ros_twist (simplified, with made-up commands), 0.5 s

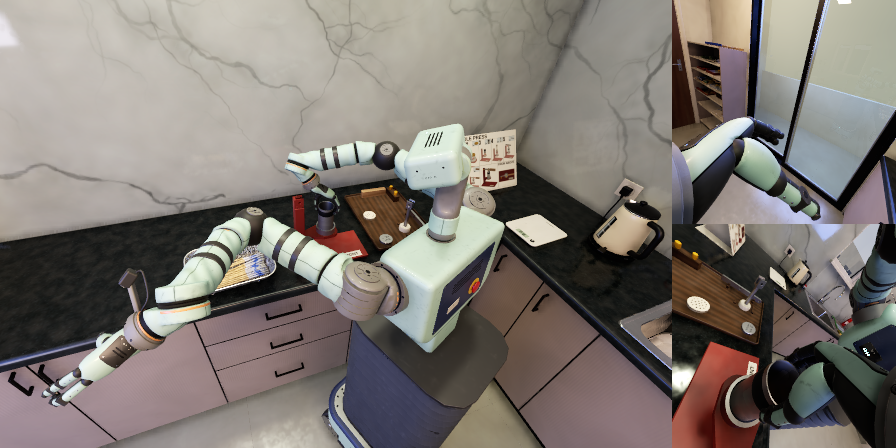R 481 -28 219, 0 0 -100, -79 -61 0, 51, tips 10 7 104, 19 70 105, 4 70 105. L 243 709 396, 67 47 -57, 58 -82 0, 81, tips 13 10 103, 18 -89 104, 3 -90 105. Base. Camera -205 583 918, 55 -53 -64, -67 -74 5

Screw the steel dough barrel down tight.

right_twist: {linear: {x: 0.000, y: 0.000, z: 0.000}, angular: {x: -0.01, y: 0.00, z: -0.21}}
right_gripper: {position: 0.035}
right_thumb: {thumb_x: 0.003, thumb_y: 0.000, thumb_z: 0.000}
right_index: {index_x: 0.000, index_y: 0.000, index_z: 0.000}
right_middle: {middle_x: 0.000, middle_y: 0.000, middle_z: 0.000}
left_twist: {linear: {x: 0.000, y: 0.000, z: 0.000}, angular: {x: 0.00, y: 0.00, z: 0.00}}
left_gripper: {position: 0.081}
left_thumb: {thumb_x: 0.000, thumb_y: 0.000, thumb_z: 0.000}
left_index: {index_x: 0.000, index_y: 0.000, index_z: 0.000}
left_middle: {middle_x: 0.000, middle_y: 0.000, middle_z: 0.000}
cmd_vel: {linear: {x: 0.000, y: 0.000}, angular: {z: 0.000}}
